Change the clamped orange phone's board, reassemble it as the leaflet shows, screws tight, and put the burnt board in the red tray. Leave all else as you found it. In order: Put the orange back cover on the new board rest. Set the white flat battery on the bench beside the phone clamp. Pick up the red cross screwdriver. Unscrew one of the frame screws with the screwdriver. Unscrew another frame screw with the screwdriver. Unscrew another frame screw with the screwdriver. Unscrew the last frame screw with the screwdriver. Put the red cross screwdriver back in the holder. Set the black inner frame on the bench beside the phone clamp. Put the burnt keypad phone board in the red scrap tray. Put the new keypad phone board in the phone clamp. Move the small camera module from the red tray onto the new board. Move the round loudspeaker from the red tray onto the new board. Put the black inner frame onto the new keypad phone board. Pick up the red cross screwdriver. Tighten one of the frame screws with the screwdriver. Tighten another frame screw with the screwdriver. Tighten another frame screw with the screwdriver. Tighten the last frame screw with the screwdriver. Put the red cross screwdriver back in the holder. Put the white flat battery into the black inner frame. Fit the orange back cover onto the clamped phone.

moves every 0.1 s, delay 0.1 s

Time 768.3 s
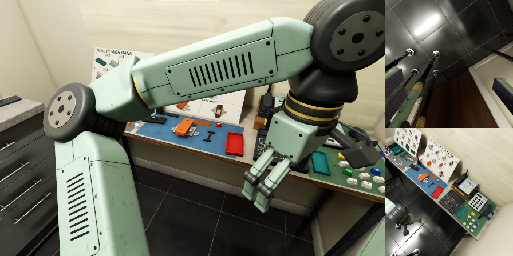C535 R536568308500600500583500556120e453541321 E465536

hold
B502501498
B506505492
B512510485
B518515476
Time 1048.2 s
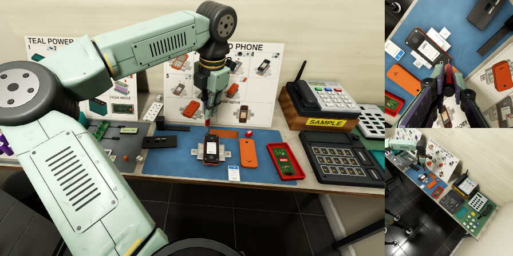C545 R510591365500600500423500564013e438542311 E504545

R500500499500442500500e499501500
R500500499500440500500e499499499
R500500500500440500500e499502500
R500500500500441500500e500498499
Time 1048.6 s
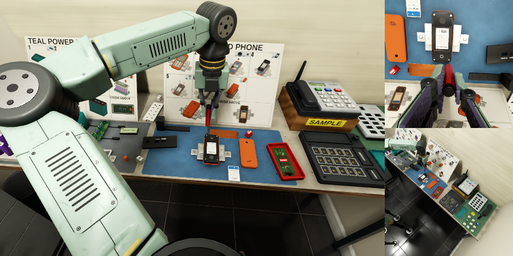C545 R510592365500600500400500495013e438543310 E504545

R500500500500441500500e500497498
R500500500500440500500e500499500
R500500500500441500500e500500500
R500500500500445500500e499506502
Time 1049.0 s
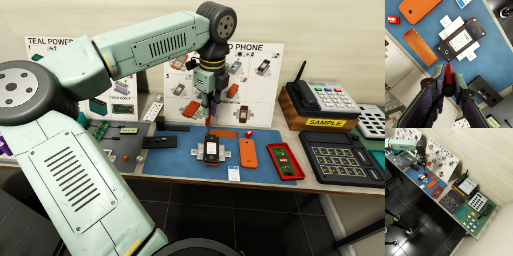C545 R510592365500600500439500421013e438542310 E504545

R500501499500465500500e498509503
R500502500
R500503500500497500500
R500505500
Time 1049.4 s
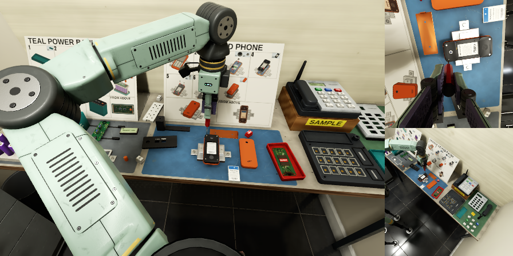C545 R510592364500600500476500403013e438544311 E504545

hold
hold
R500501500
R501498500
hold
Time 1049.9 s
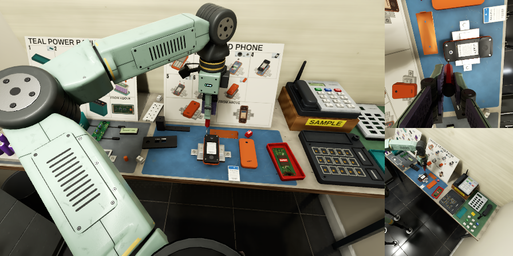C545 R510592364500600500477500403013e438544311 E504545

R501499500
R500503500
R500505500
hold
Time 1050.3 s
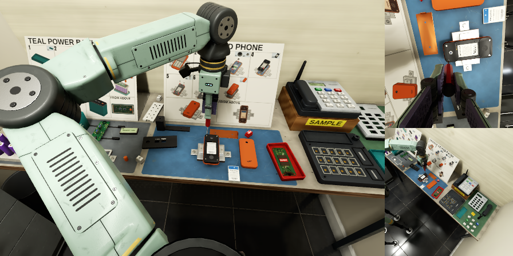C545 R510592364500600500477500403013e438544311 E504545

R500504500
hold
hold
R500504500500524500500
R500504500500548500500
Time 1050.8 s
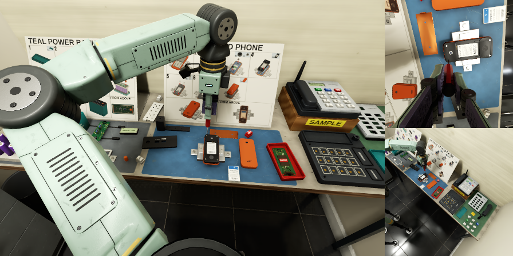C545 R510593364500600501477501403013e438544311 E504545

R499504500499560500500
R499504500499560500500
R499504500500560500500e499507502
R500504500500561500500e499507502
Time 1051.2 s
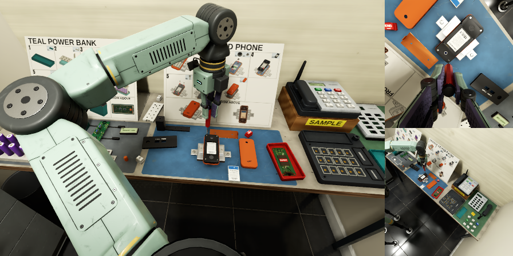C545 R510592364500600500417500444013e437551314 E504545

R500504500500560500500e499500499
R500504501499561500500e500503501
R500504501499561500500e499502500
R500504500499560500500e499504501
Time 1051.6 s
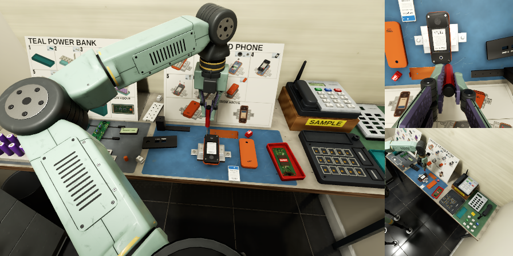C545 R510592365500600500404500527013e437551314 E504545

R500504500500560500500e499505501
R500504500500560500500e499500499
R500504501499560500500e500503501
R500504501499561500500e500498499
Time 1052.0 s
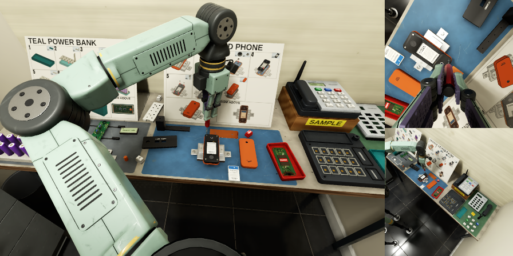C545 R510592365500600501456499590013e437551314 E504545

R500504500499560500500e500502501
R500504500500560500500e500500500
R500504500500560500500e500500500
R500504500499560500500e500505502
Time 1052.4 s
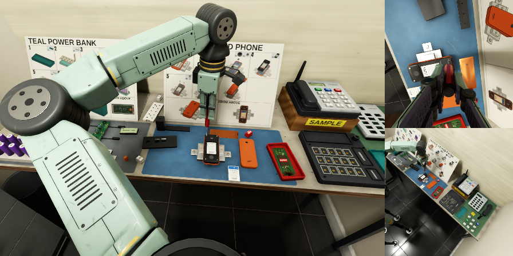C545 R510593365500600500540500591013e438551314 E504545

R500504500499560500500e500502501
R500504500500561501500e500504502
R500504500500560500500e500498499
R500503500500556500500e501499500
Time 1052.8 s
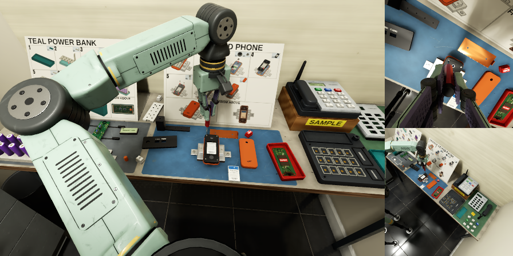C545 R510593365500600500596500529013e438552314 E504545

R500501500500535500500
R500499500500515501500
R500498500
R500497500500497500500
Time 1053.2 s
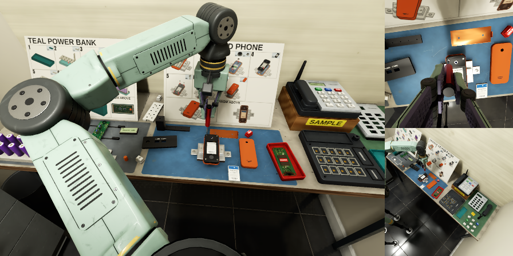C545 R510592365500600500597500477013e438551314 E504545

R500498500500477500500
R499499500500455500500
R499500500500443500500e500487494
R499500500500441499500
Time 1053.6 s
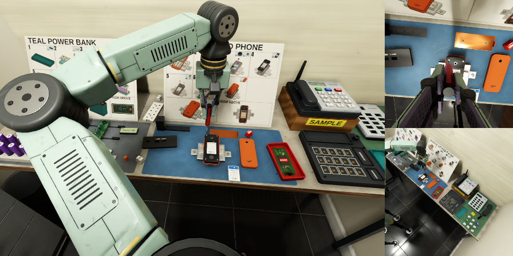C545 R510592365499600500600501509013e438548313 E504545

R500500500500440499500
R500500500500440500500e501491496
R500500500500440500500e501496498
R500500500500440500500e499501500
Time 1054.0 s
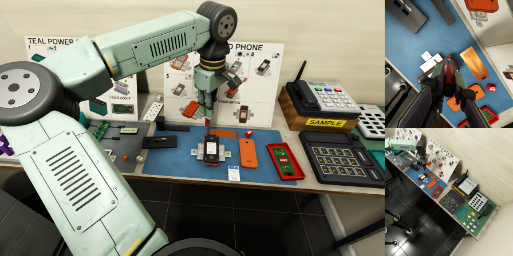C545 R510592365500600500559500581013e438543311 E504545

R499500500500442500500e499499499
R499500500500441500500e499501500
R500501499500440500500e500500499
R500500499500441500500e499502500
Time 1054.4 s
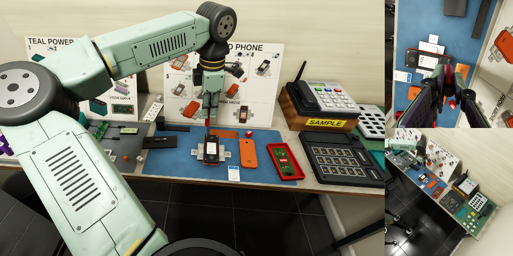C545 R510592365500600500468500595013e438543310 E504545

R500500499500440500500e500499499
R500500500500439500500e499501500
R500500500500439500500e500499499
R500500500500440500500e500500500
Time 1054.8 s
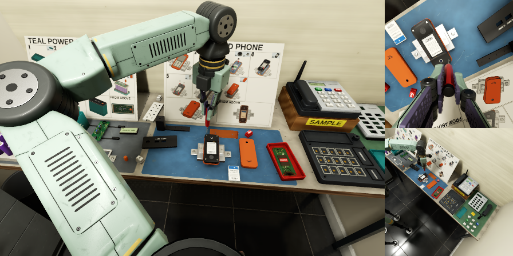C545 R510592364500600500412500547013e438543310 E504545

R500500499500440500500e500498499
R501500499500441500500e500500500
R501500500500440500500e500499500
R500500500500442500500e501497499
